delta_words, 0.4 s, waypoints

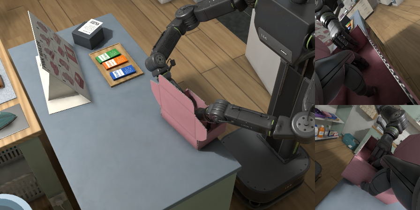R 37 1200 1083, 17 98 -9, 57 -18 -80, 16, tips 13 28 103, 17 56 105, 3 58 105, -10 59 102, -23 58 92. L 126 1215 968, -1 100 0, 65 1 -76, 53, tips 9 -8 104, 17 -74 105, 3 -74 105, -10 -73 102, -23 -74 92. Base. Camera 2089, -4 75 66, 100 5 0

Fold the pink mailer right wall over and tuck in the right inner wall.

R left 1 tipnear 1 close 16t503524489i500482494m500490497r500497499l500495499 L right 3 down 13 tipright 1 open 1t503501501i501502500m500501500r500500500l500500500 B500500500
